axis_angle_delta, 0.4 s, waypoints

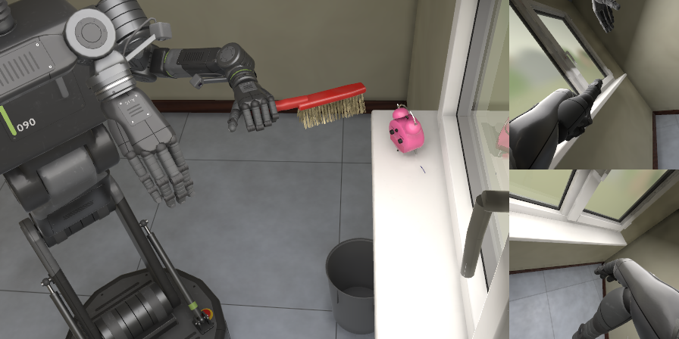R 429 74 270, 0 0 -100, 100 0 0, 96, tips 15 -12 123, 21 106 124, 4 106 125, -13 107 122, -28 104 102. L 263 350 45, 64 -26 -73, -68 25 -69, 0, tips 65 -95 80, 22 -43 66, 5 -39 64, -12 -39 65, -28 -42 69. Camera 1033 -142 867, -60 37 -70, 61 79 -10

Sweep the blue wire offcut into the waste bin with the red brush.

right position: 0.1 0.0 0.0; rotation: 0.76 0.56 -0.34 0.1
left position: 9.1 -6.6 0.5; rotation: 0.18 -0.01 0.98 5.1; thumb: -0.1 -0.1 0.0; index: 0.0 -0.1 -0.3; middle: 0.0 -0.3 -0.3; ring: 0.0 -0.3 -0.2; little: 0.0 0.0 -0.1
